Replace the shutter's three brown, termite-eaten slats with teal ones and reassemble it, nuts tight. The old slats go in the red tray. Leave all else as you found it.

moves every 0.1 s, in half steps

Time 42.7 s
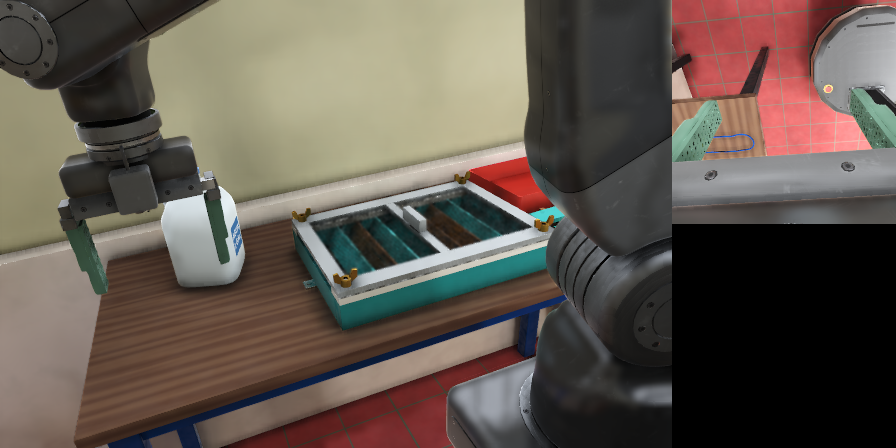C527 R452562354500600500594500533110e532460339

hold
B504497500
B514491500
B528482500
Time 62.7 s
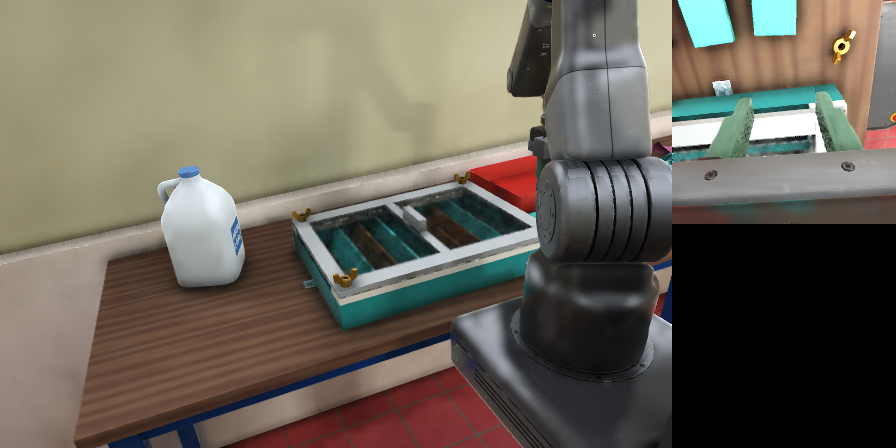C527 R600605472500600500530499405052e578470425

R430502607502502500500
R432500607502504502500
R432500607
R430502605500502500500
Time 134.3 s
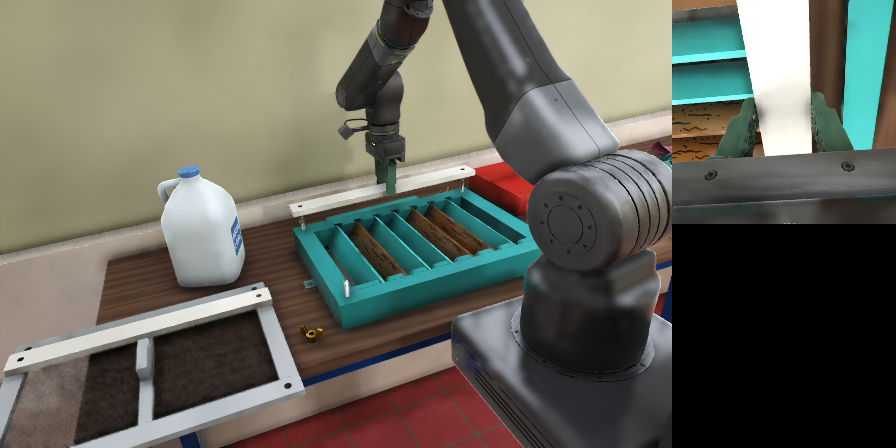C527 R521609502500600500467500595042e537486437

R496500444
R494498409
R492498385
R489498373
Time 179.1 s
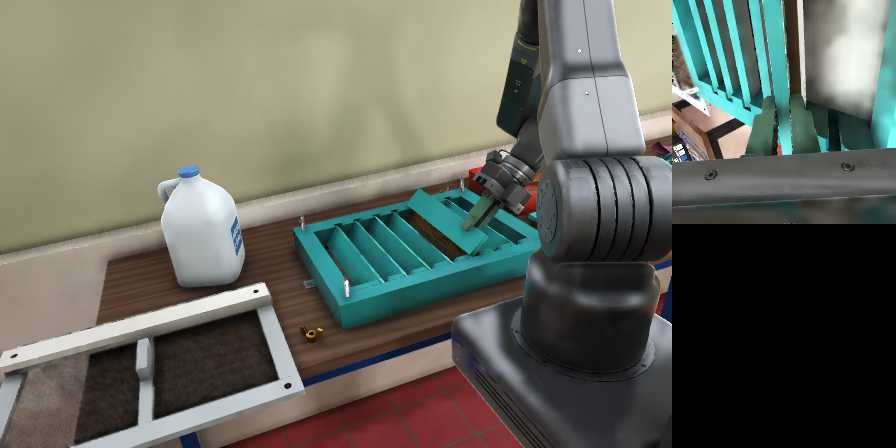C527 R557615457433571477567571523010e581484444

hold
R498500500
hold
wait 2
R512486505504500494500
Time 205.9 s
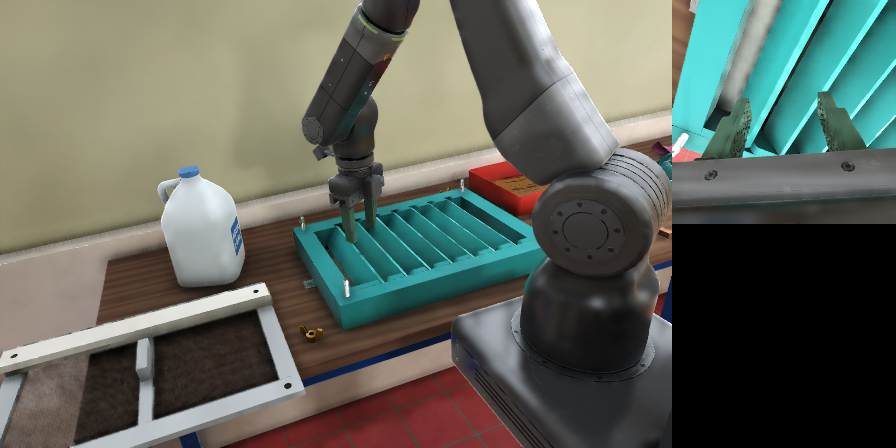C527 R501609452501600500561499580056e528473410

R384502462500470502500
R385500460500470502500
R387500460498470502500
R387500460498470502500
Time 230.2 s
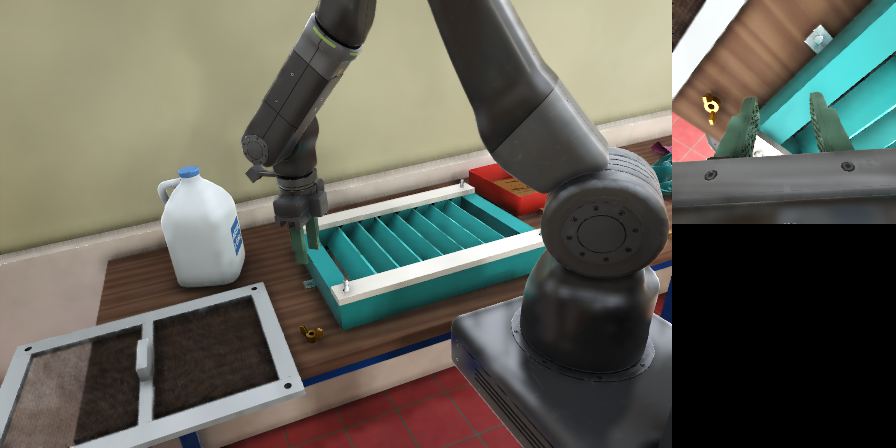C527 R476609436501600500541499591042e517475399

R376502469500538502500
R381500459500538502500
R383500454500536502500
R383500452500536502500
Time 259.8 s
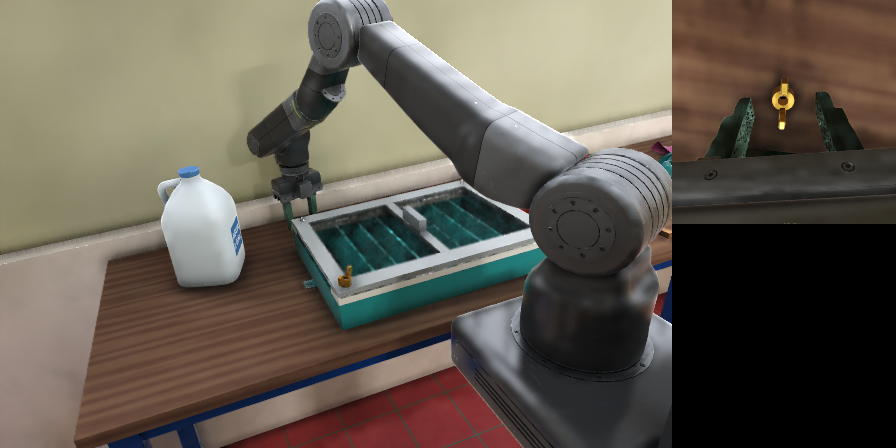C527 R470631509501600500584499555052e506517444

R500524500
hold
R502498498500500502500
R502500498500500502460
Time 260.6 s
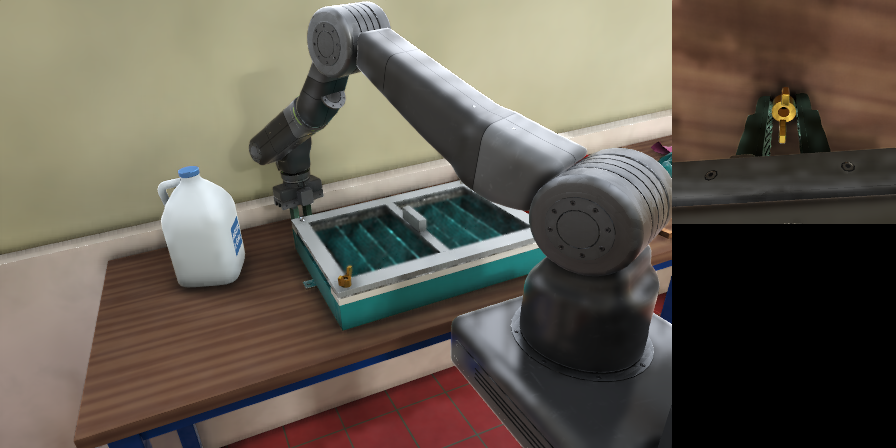C527 R470634509500600500584500555018e506519445

hold
hold
hold
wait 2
R502478498500486500500
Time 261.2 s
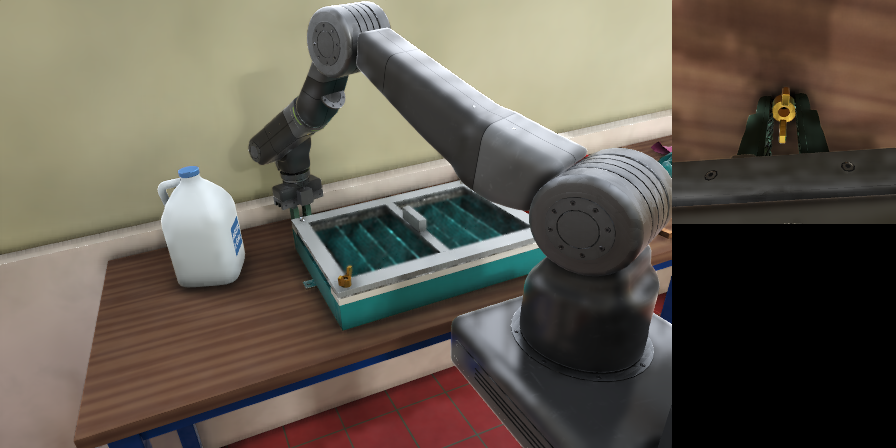C527 R469634509500600500584500555018e506519445

R502456498500466500500
R502438500500438500500
R502430498500416500500
R500424498500406500500
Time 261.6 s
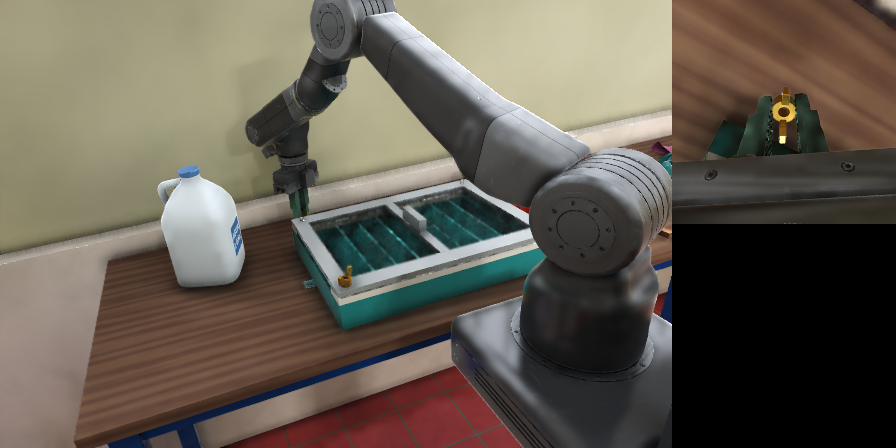C527 R470622509500600500552500585018e508512442

R502428494500404500500
R503444480500404500500
R507462462500404500500
R508482444500404500500
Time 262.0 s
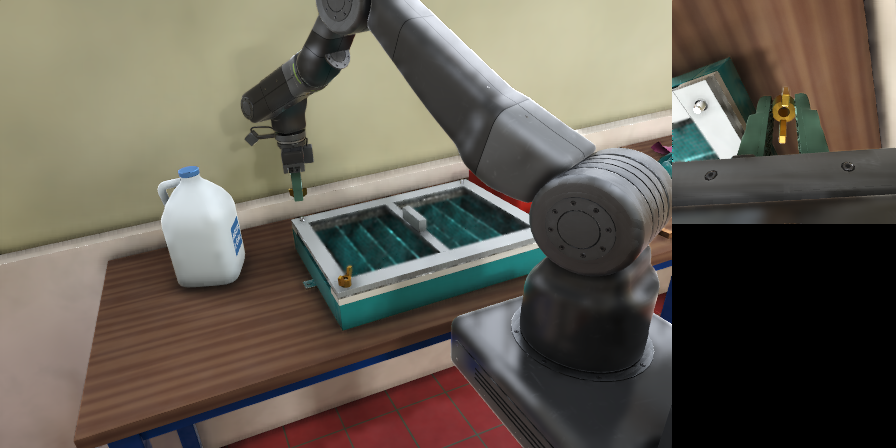C527 R470609505500600500482500598018e511503437

R511494431500404500500
R511498427500404500500
R511500431500408500500
R508510450500424500500
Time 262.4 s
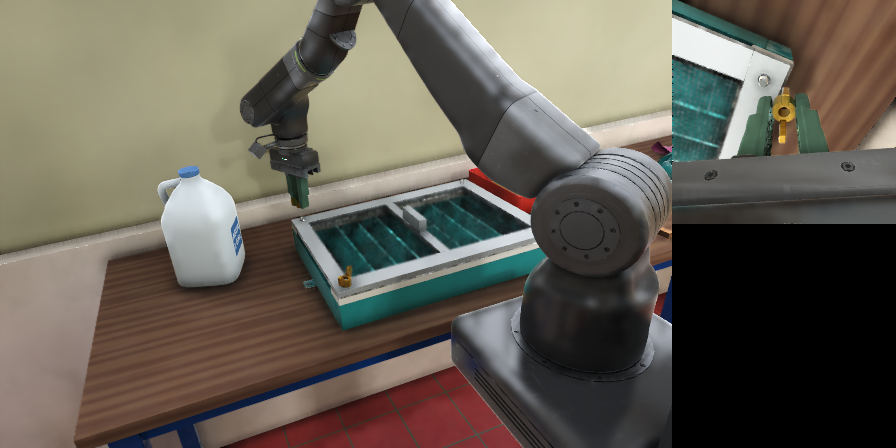C527 R472609490500600500422500562018e513493428

R504518470500442500500
R503512488500468500500
R502504496
hold
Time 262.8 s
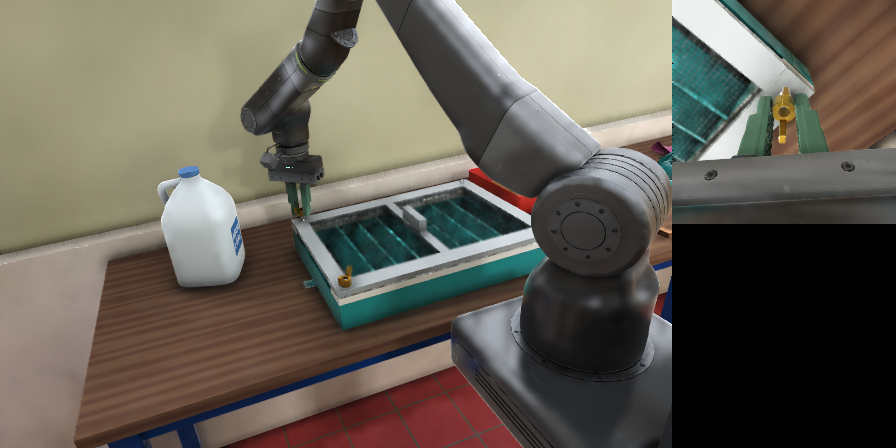C527 R473611486500600500408500539018e512493427

hold
R502500500500500500500
hold
R500502500
R500504498
R500508498
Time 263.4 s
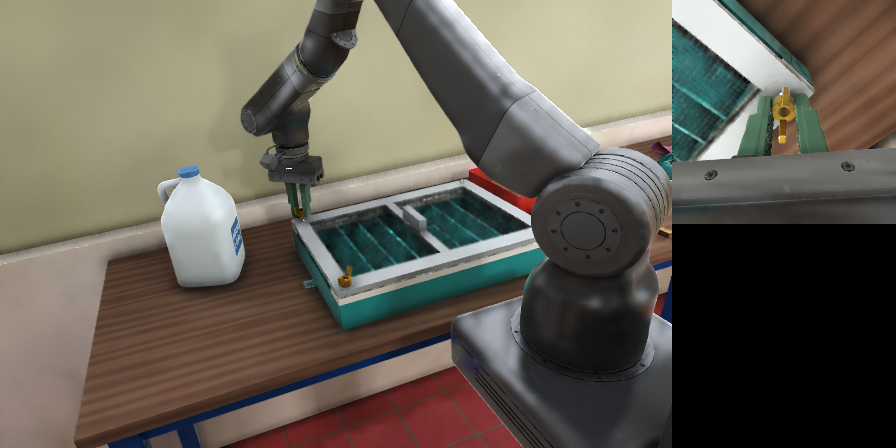C527 R473612486500600500408500539018e512493427

R502510500
R502510500
R500508500
hold
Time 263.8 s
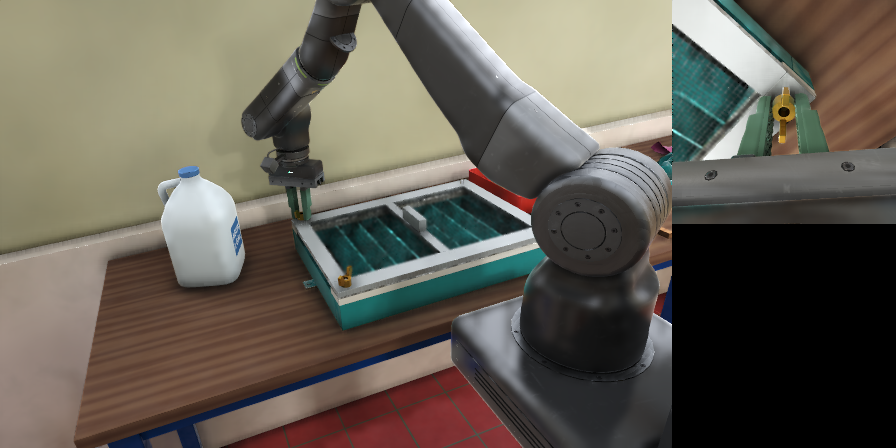C527 R473614486500600500408500539018e511494428

R502502500
hold
hold
R502500500500546500500
R502500500500592500500
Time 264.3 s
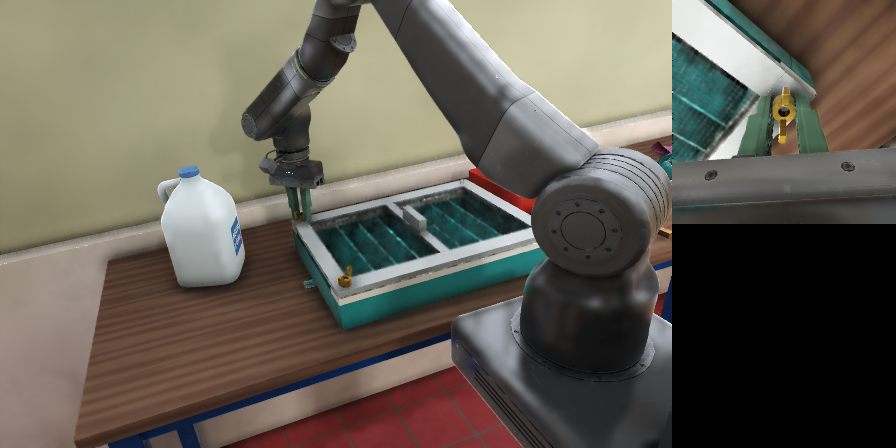C527 R473614486500600500414500551018e511494428

R502500500500608500500
R502500500500610500500
R502500500500610500500
R502500500500610500500
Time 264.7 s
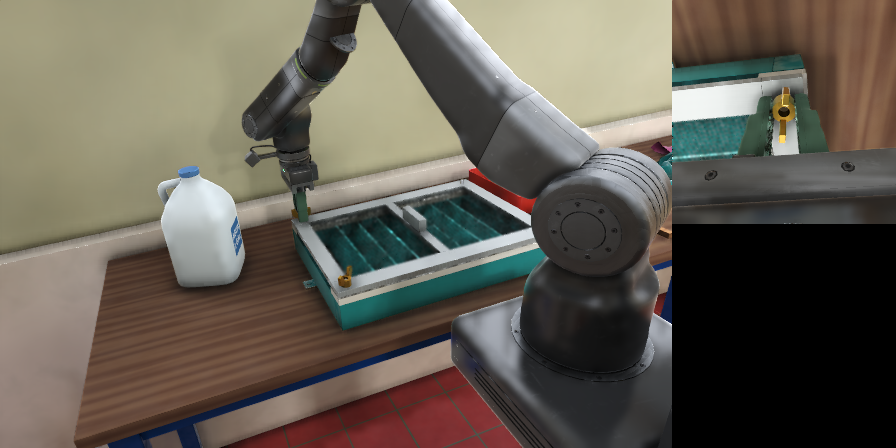C527 R473614486500600500479500598018e511494428

R502500500500610500500
R502500500500610500500
R502500500500612500500
R502502500500604500534
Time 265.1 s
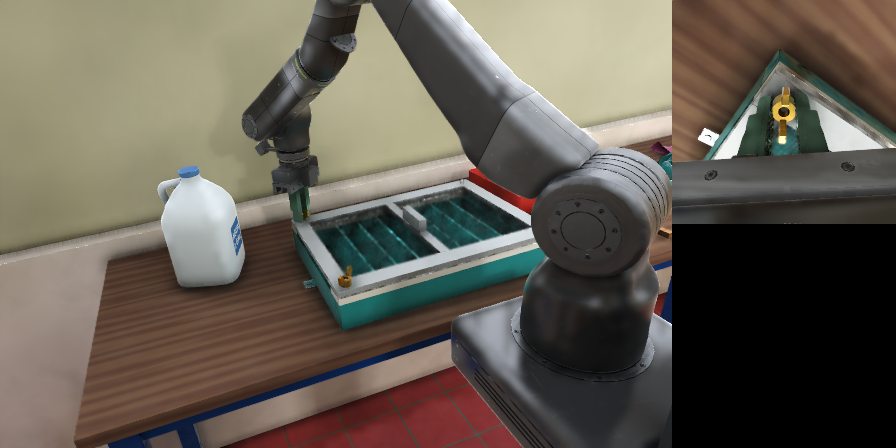C527 R473614486500600500559500581018e511494428

R502500500500564500500
R502500500500522500500
hold
hold
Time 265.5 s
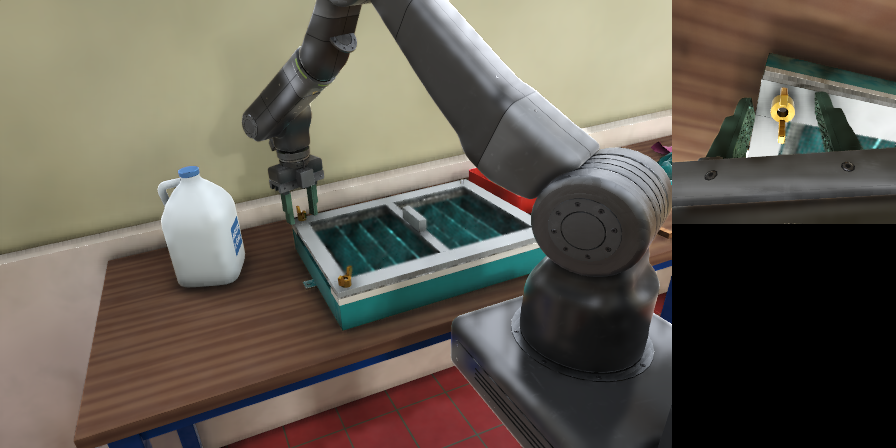C527 R473614486500600500580500560052e511494428

hold
hold
hold
R498498522500504500500
R499498544500508500500
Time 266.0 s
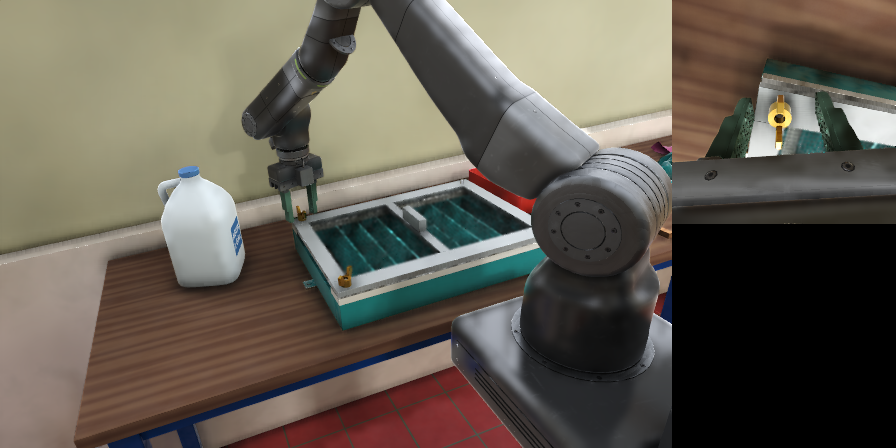C527 R472614489500600500581500559052e511495429

R511500545500508500500
R524498532500508500500
R535500521500508500500
R541500511500508500500
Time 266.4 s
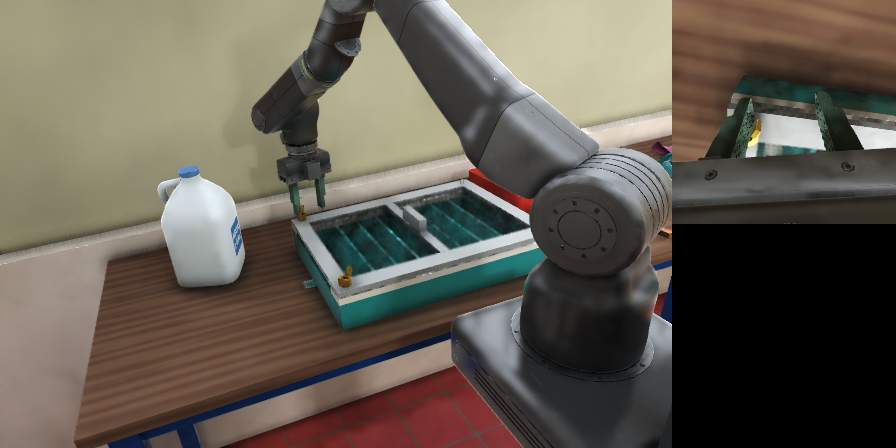C527 R478614496500600500584500554052e513497433

R541500489500508500500
R538500469500510500500
R529500454500510500500
R520500451500508500500
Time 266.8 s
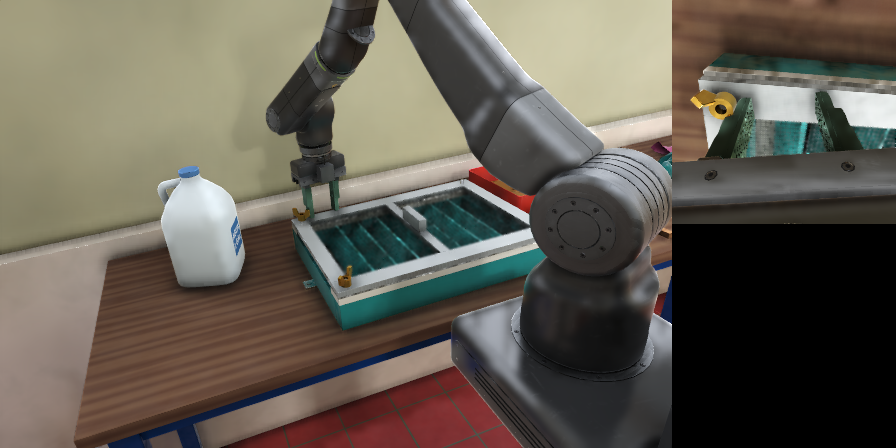C527 R485614489500600500588500548052e517492431

R497500456500506500500
R478500466500508500500
R466500475500508498500
R463500487500508500500
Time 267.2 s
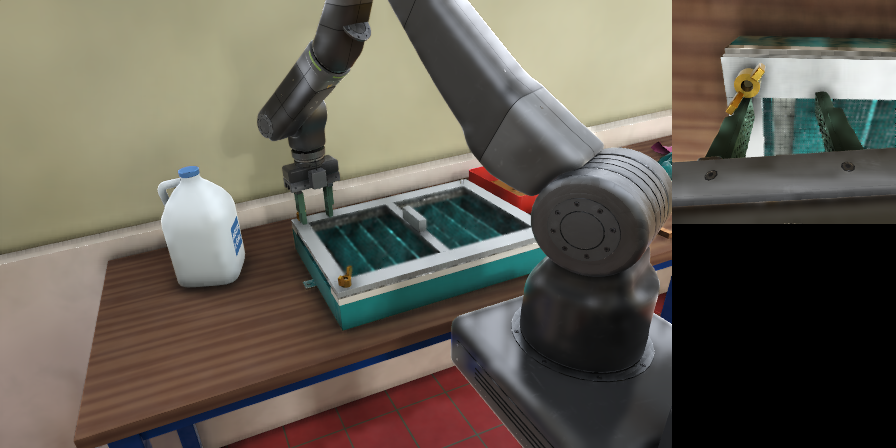C527 R480614483500600500591500542051e515490427

R465502510500508500500
R470502530500508500500
R481502543500508500500
R493500546500510502500
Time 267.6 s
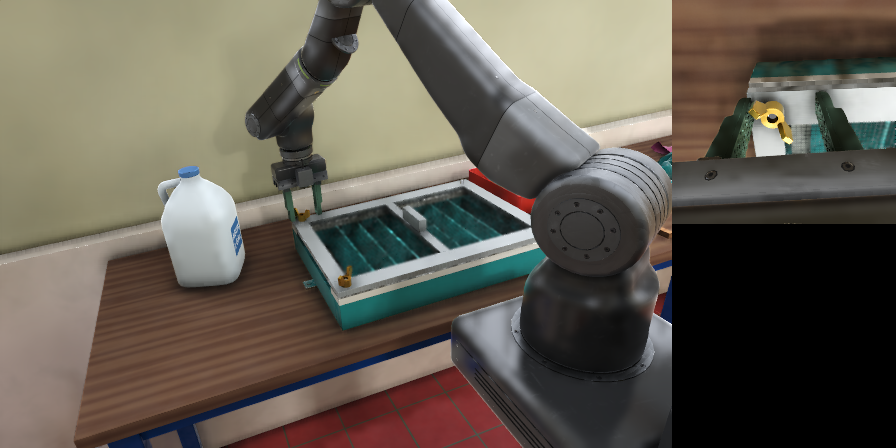C527 R474614490500600500593500536052e512495429

R511500537500510502500
R528500524500508500500
R539500513500508500500
R542500501500508500500
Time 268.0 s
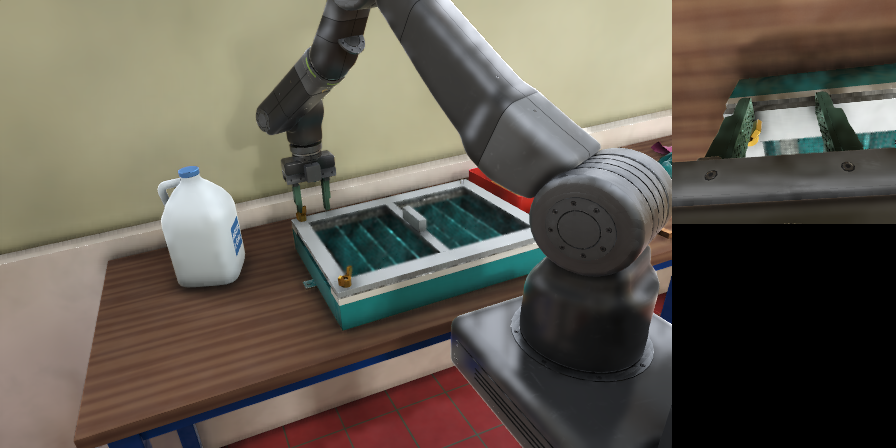C527 R480614494500600500595500530052e514496433

R538500479500508500500
R529500460500508500500
R518500449500508500500
R506500448500510498500
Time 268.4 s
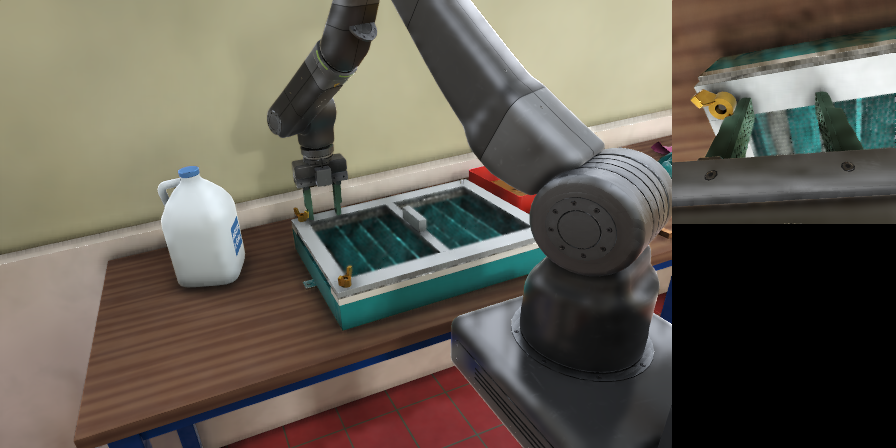C527 R485614486500600500597500524052e517491430

R487500457500510498500
R470500472500508500500
R463502487500508500500
R460502499500508500500
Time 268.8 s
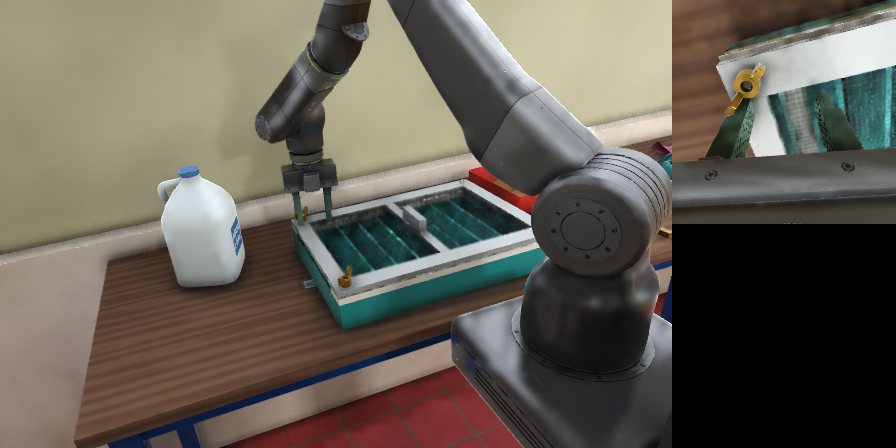C527 R479614481500600500599500517051e514490426

R469502518500508500500
R479500537500508502500
R493500548500508502500
R501500542500508500500
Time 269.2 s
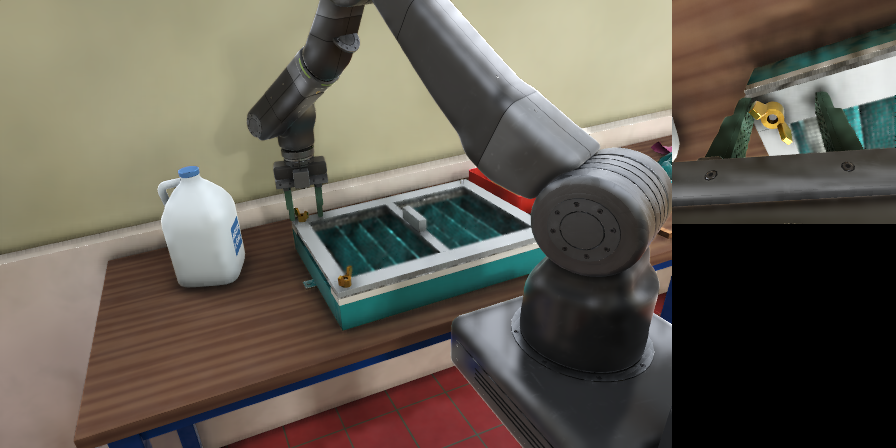C527 R475614489500600500599500511052e512495429

R494502506
R482504471
R484500471
R497500488
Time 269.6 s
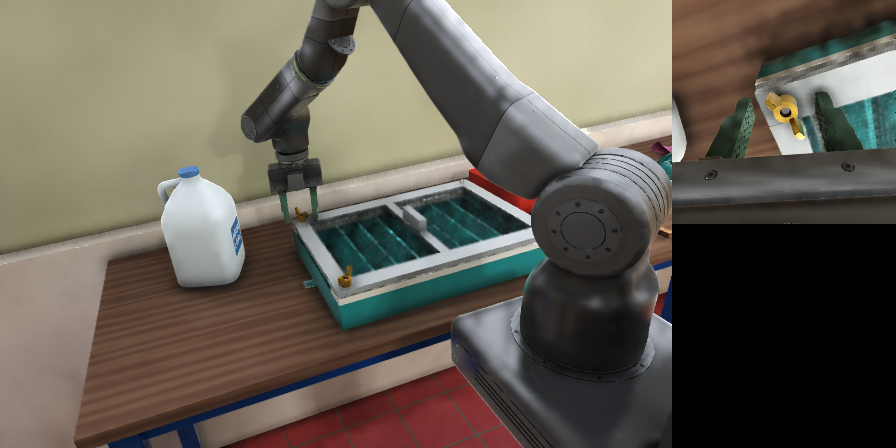C527 R472615486500600500600500509052e511495428

hold
R502500498500500500460
R500500500500500500460
R500500500500500500460
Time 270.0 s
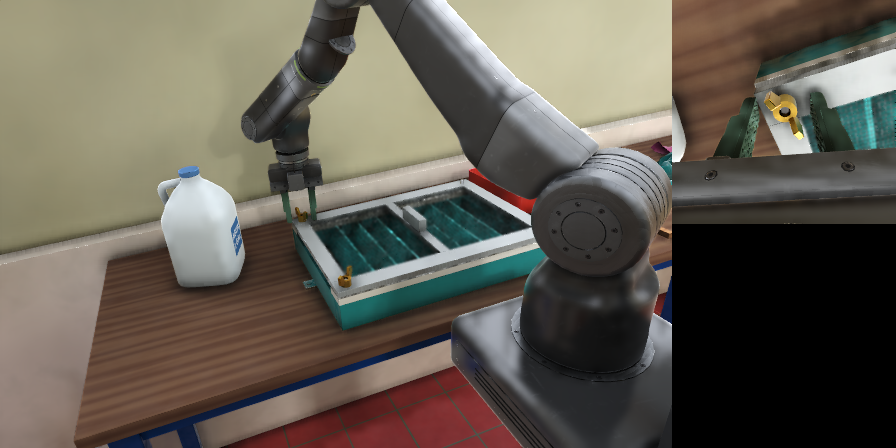C527 R472615486500600500600500509032e511495428

R502500498500500500460
R502500498500500500478
hold
hold
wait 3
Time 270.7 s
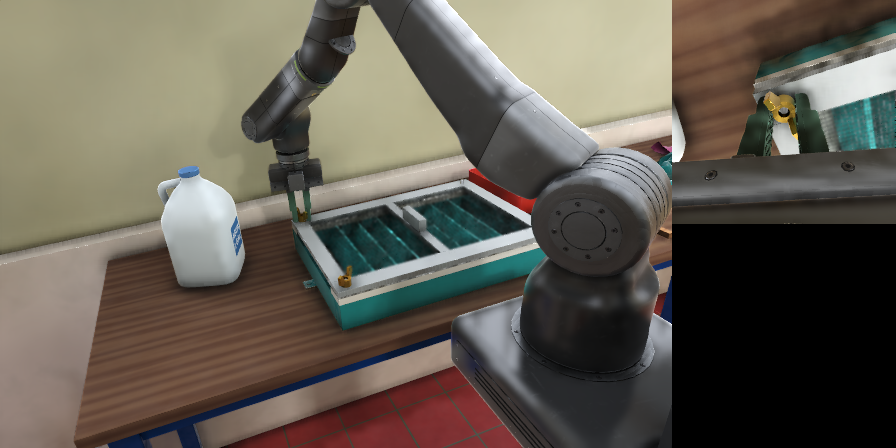C527 R473615486500600500600500509018e511495428

R500500498500540502500
R500500498500580500500
R500500498500594500500
R500500498500596500500
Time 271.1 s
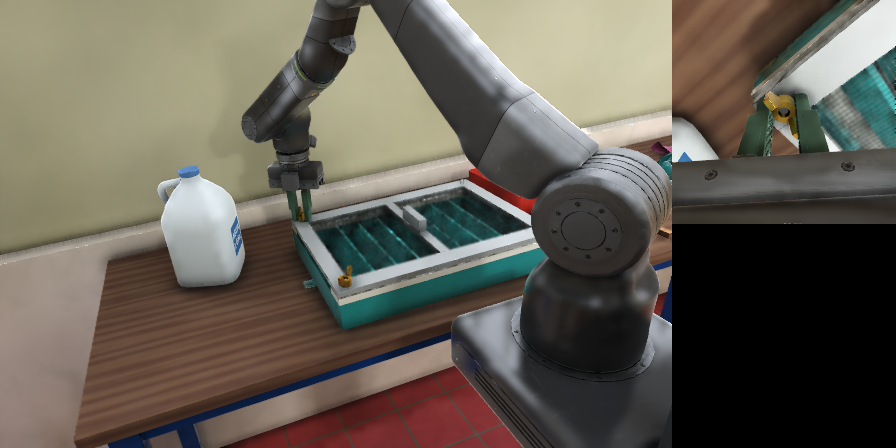C527 R473615486500600500593500463018e511495428

R500500498500596500500
R500500498500596500500
R500500498500596500500
R500500498500594500500
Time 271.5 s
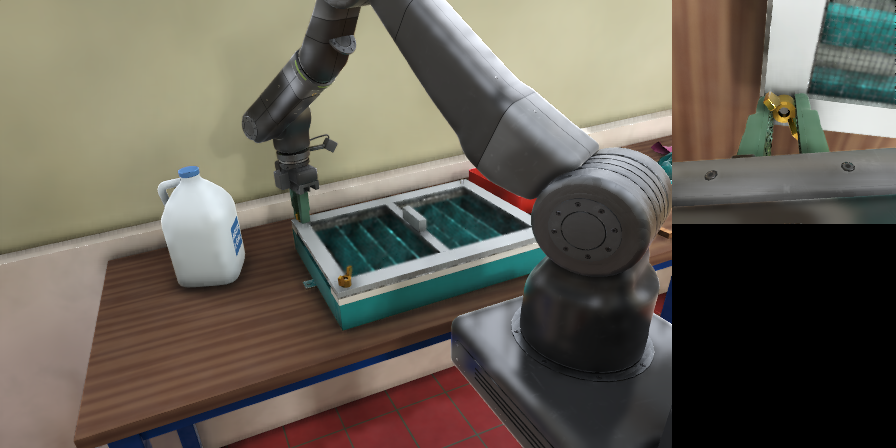C527 R473615486500600500545500411018e511495428

R500500498500594500500
R500500498500590500500
R498500498500560500500
R498500500500528500500
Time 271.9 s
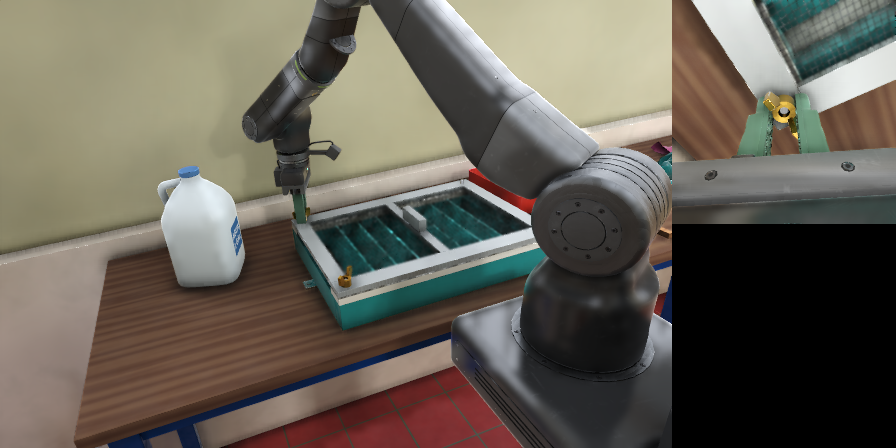C527 R473615486500600500492500400018e511495428

hold
hold
R500500498502510500534
hold
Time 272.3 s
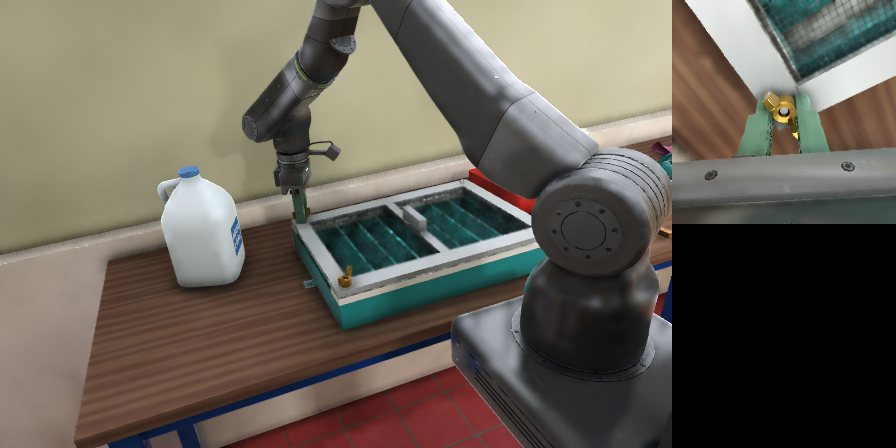C527 R473615486500600500490500400018e511495428

R500500498500508500500
hold
hold
hold
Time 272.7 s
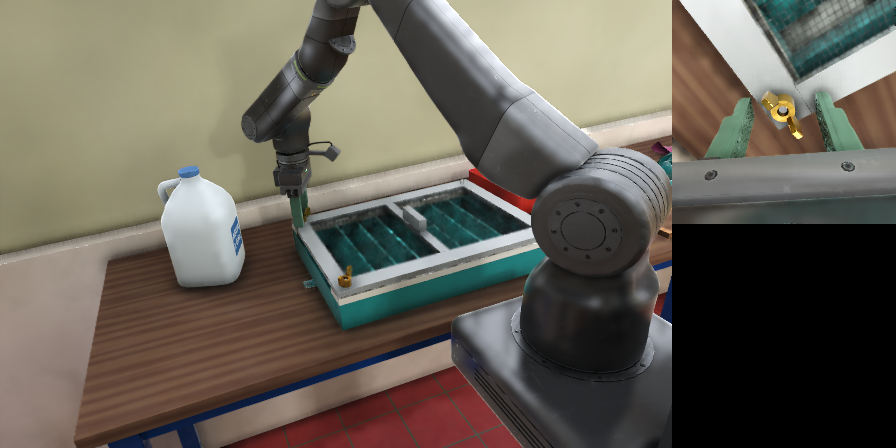C527 R472615486500600500487500401052e511495428

hold
R500500500
hold
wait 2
R502472500
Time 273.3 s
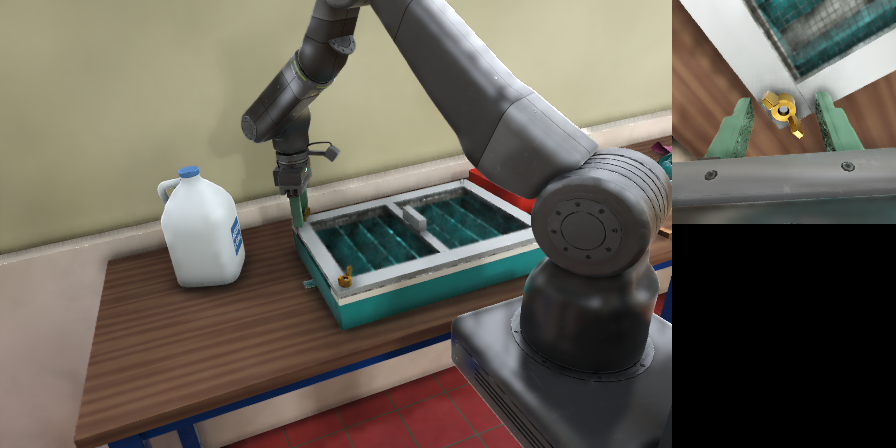C527 R472615486500600500487500401052e511495428

R504446500
R516452507500494500500
R531474516500490500500
R558490534500484500500
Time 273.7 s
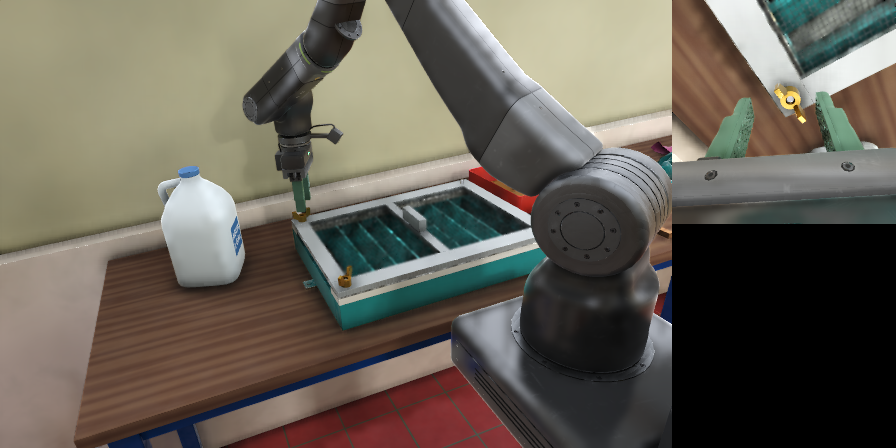C527 R476606488500600500491500400052e515490427

R583496550500478500500
R598500559500474500500
R604500562500474500500
R606500562500474500500
